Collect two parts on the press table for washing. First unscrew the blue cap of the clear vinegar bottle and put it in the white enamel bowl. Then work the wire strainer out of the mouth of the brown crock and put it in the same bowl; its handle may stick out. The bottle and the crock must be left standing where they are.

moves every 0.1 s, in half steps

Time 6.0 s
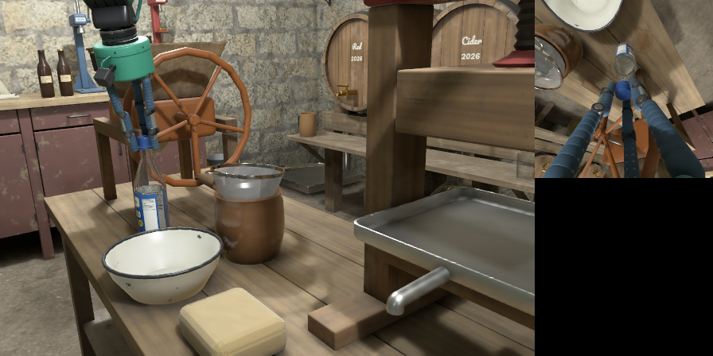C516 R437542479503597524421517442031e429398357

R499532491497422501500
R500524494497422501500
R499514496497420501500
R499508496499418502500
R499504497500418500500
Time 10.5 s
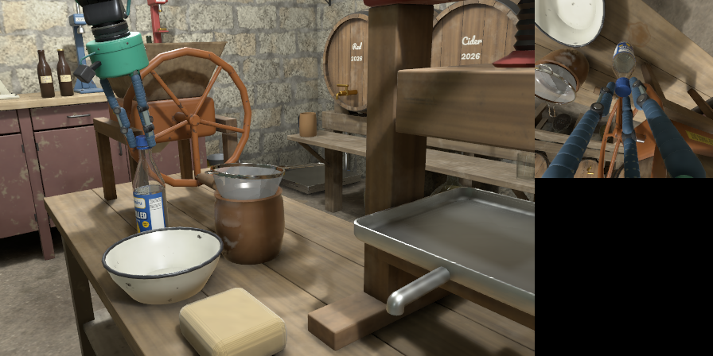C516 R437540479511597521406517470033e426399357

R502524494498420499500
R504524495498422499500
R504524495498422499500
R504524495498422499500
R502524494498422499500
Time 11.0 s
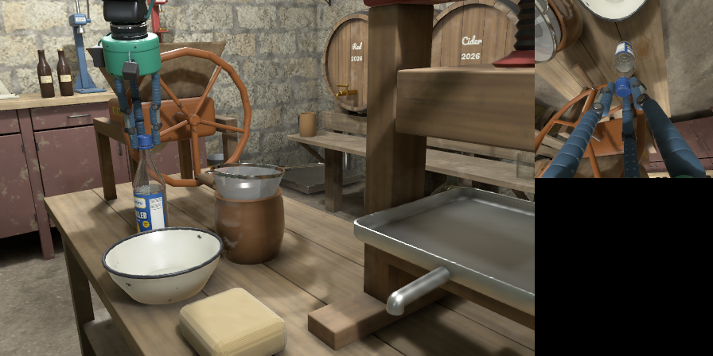C516 R437540479494597523447516417033e433397356

R502524494500422500500
R502524494500418500500
R501524496501414498500
R501526496499410497500
R501526496499406497500
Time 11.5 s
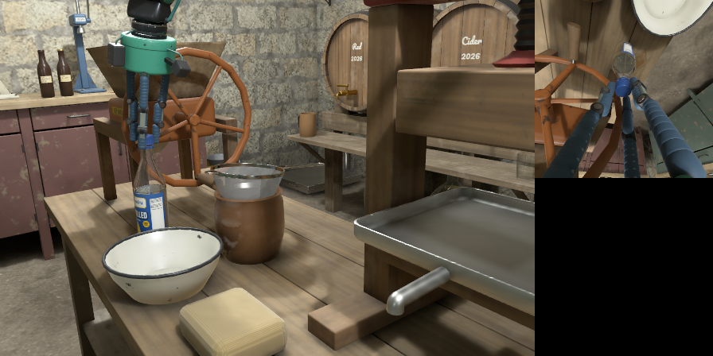C516 R437540479479597512519516403034e439404359

R501526498500406500500
R501524496500410500500
R501512498500430500500
R500496500502454501500
R502478501503476499500
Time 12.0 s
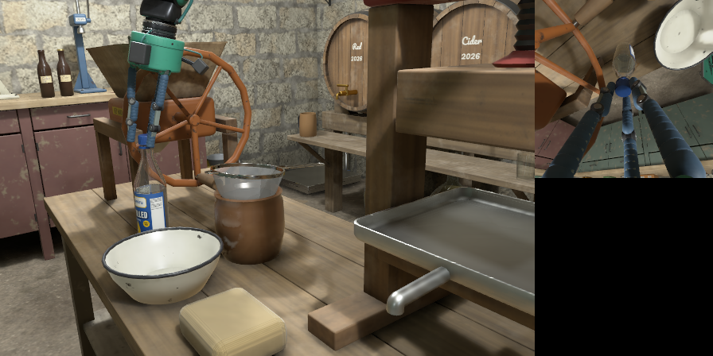C516 R437540478476597499571517432033e441416364

R501458503
R501450503
R502456501
R501474498
hold
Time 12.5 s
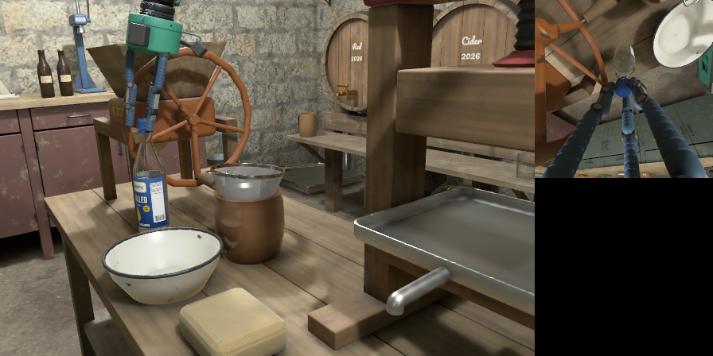C516 R437532479476597499573517433033e440411363

hold
hold
hold
hold
hold
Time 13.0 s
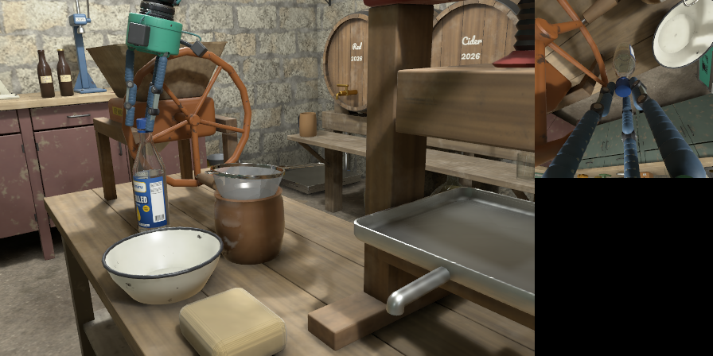C516 R437532479476597499573517433034e440411363

R500500500499520502500
R500504500499542502500
R501510498500560500500
R501512498501572498500
R501516498500580500500
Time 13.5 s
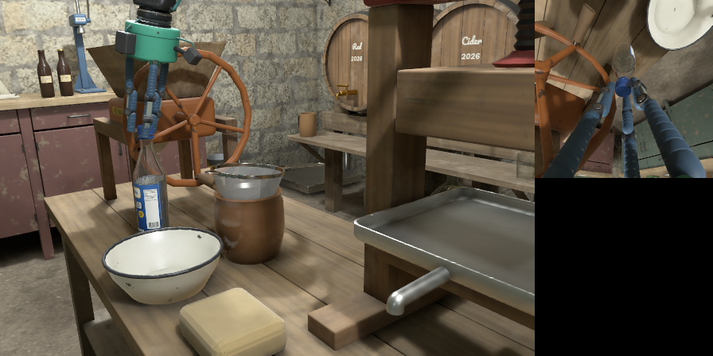C516 R437536479478597510534517407034e440405360

R501514498500580500500
R500510500500572500500
R498508499500560500500
R500508500500542500500
R501508498500526500500
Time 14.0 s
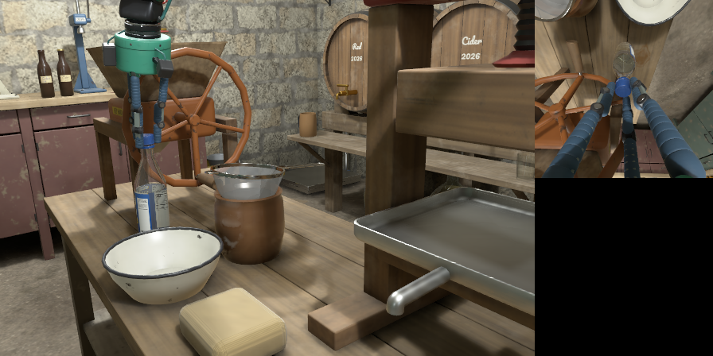C516 R437540479486597520481517403034e437400357

R499514496500512500500
R498526493
R500536489497500501500
R500544487
R500546487
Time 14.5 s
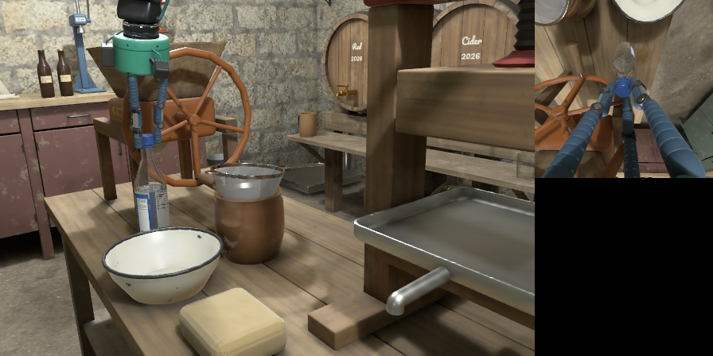C516 R437540479487597520478517404033e436400357

hold
hold
R500546487496482501500
R500546487497462501500
R500546487497444501500
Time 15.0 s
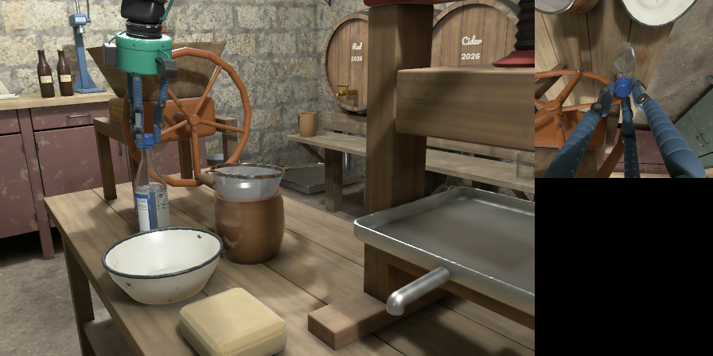C516 R437540479483597518495517402033e437401358

R498544487497432501500
R497542490497426501500
R499536491497424501500
R501530492497424501500
R501520492497430501500
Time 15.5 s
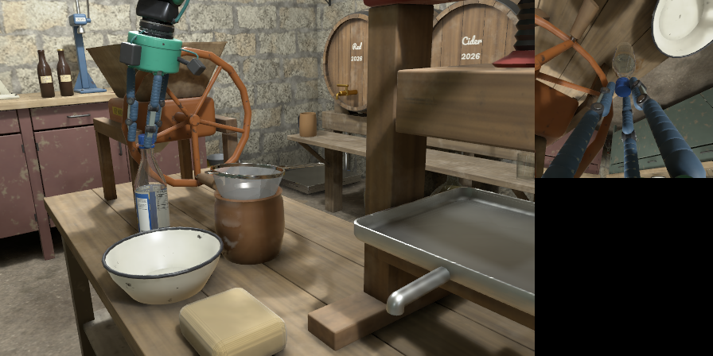C516 R437540479476597504555517418033e440411362

R501504496500446500500
R501486498500462500500
R501468498500480500500
R503456499
R501460498
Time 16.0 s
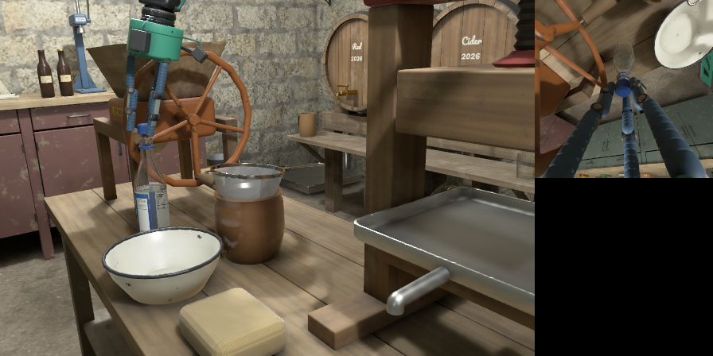C516 R437533479476597499572518433033e441412363

R500476500
R498492499
R500498500
hold
hold
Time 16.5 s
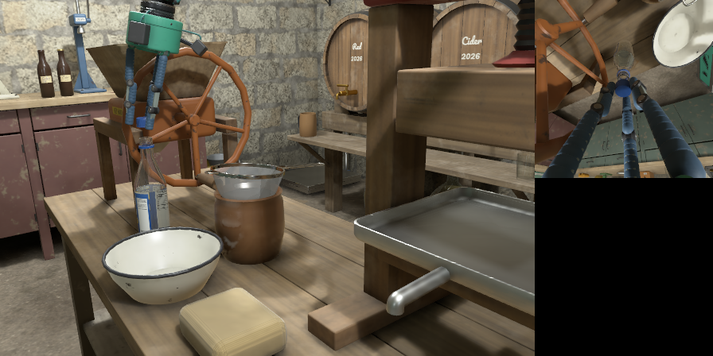C516 R437531479476597499572517433033e440411362

R509500480503516499500
R518500462504536499500
R526500445508550501500
R528512440508556503500
R530528432508560507500
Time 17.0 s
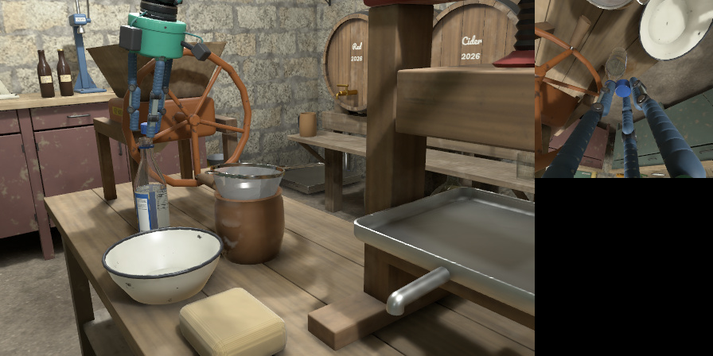C516 R442534467477596513542522412033e443394353

R533546429511566512500
R534570427511568517500
R531584428510564520500
R532584433510560525500
R529584434510556527500
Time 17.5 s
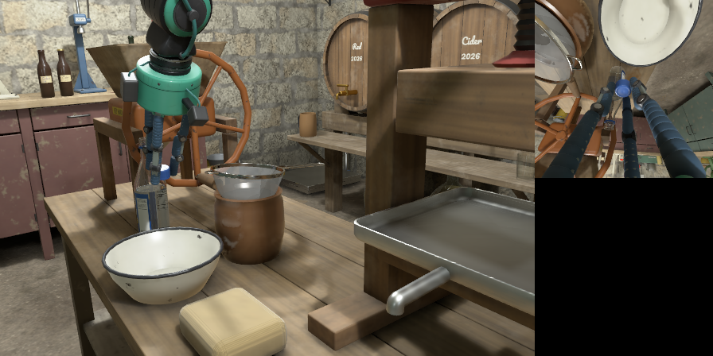C516 R451553449474590536482533407033e450388342

R528584438510554527500
R525584447508548526500
R520592456508542526500
R509596480506530519500
R498594499505518510500
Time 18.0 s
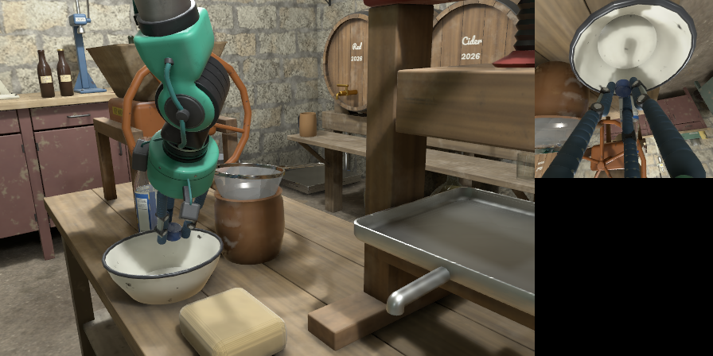C516 R456576439472582551444529422033e456407334

R493584514
R490572516502502501500
R494550511
R496530505502500501510
R499510502502500501507
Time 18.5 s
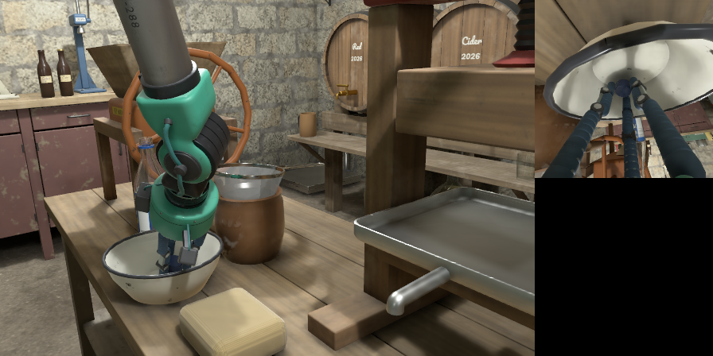C516 R455591441472581552442529424033e455423336

hold
hold
hold
hold
hold
hold
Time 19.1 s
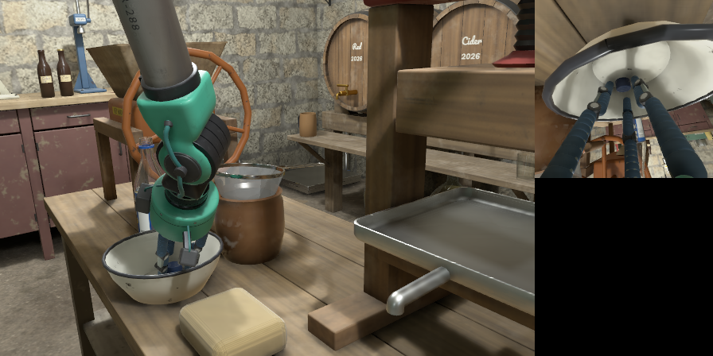C516 R455591441472581552442529424041e455424336

R501478496
R505452491
R509420493499498496500
R509404493499494491521
R509384503499490485500
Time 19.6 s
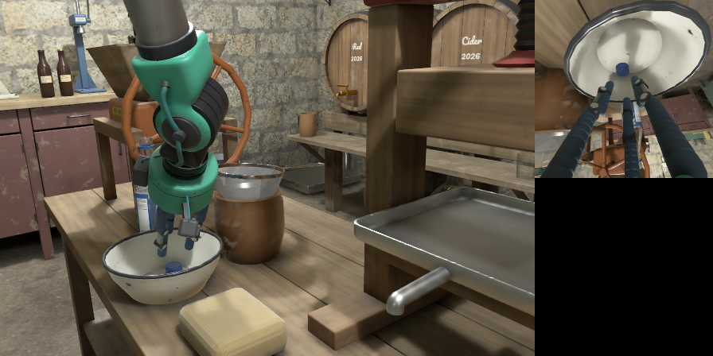C516 R456577439474581552444531423041e455411332

R512376508499486478500
R513370517499484474500
R513370517499484474500
R521378524497482471500
R529392527496480469500
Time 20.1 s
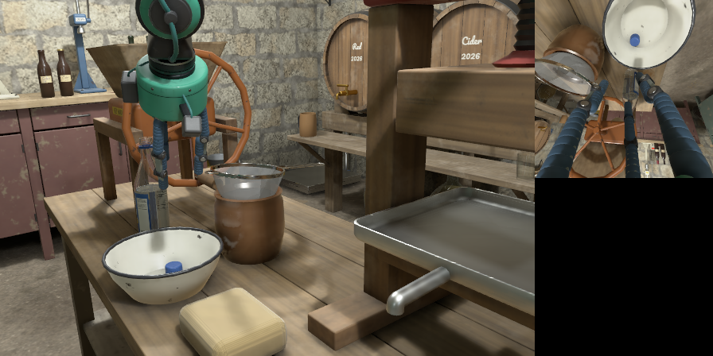C516 R460544443486586549463542417062e450382328

R537416534494480468500
R541440535494480468500
R546464537494480470500
R550476539494480470500
R552488539493482472500
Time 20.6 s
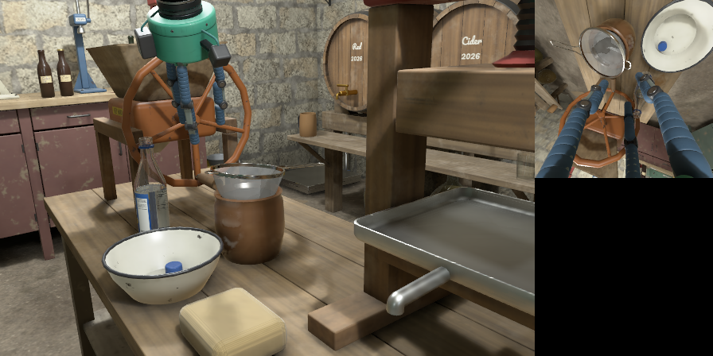C516 R471530452501590544491544411062e450369336

R550500539495482473500
R556508541493482472500
R566516548492480468500
R574524554489476464500
R583534559486474461500
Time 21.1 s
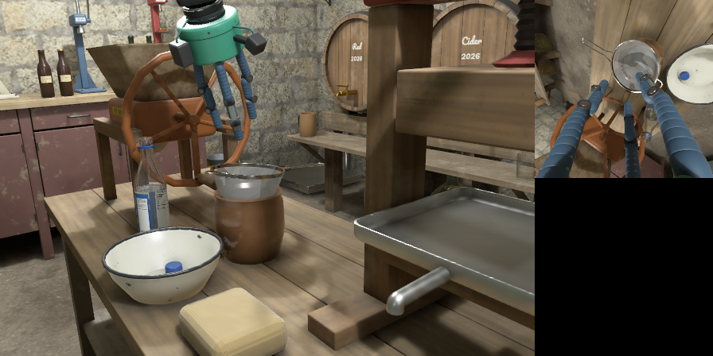C516 R487533464517590539519536409062e452378345

R594540569485472459500
R599544573481470457500
R600544571479470457500
R586536562484474462500
R568530547487480470500
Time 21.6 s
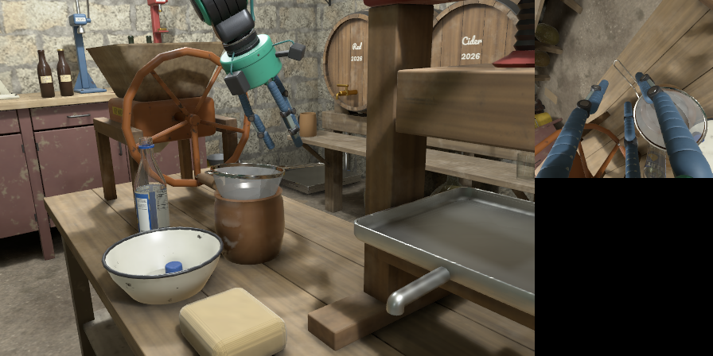C516 R510543482539587531550508414062e456405358

R544516530492488480500
R519506513
R505500504499498496500
hold
hold
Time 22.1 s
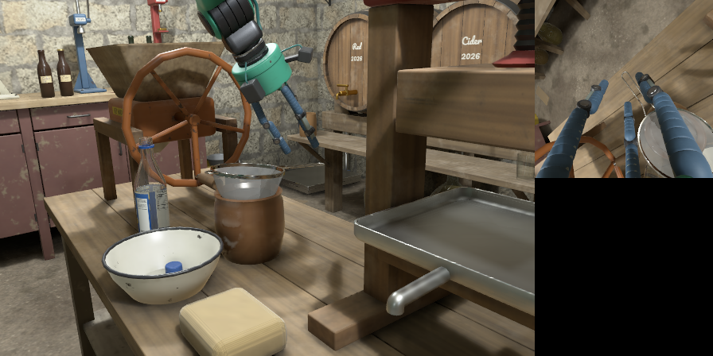C516 R516545486545584530556500417062e457412360

hold
hold
hold
R506520502
R513542507
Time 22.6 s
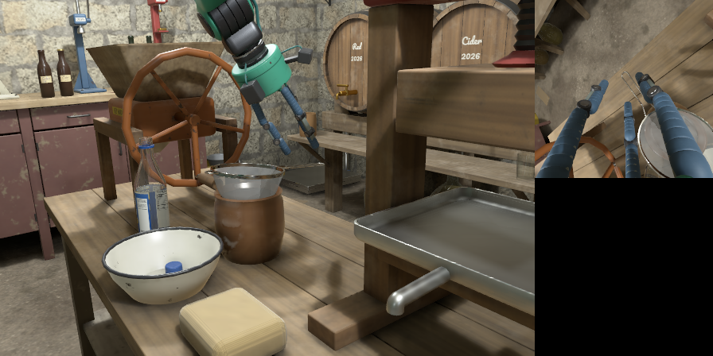C516 R517546486545584530556500417062e457414361

R516564508500502500500
R516562510
R511548506
R507532505
R503512503
